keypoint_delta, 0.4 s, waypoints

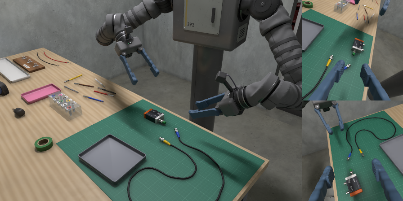R -35 393 840, 46 65 -60, -82 5 -57, 85. L 146 453 689, -63 56 53, 55 -15 82, 36. Camera 1398, -1 51 86, 100 3 0

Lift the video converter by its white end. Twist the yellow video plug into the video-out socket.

R533615479499519549527512516 L403585485505491510492477518
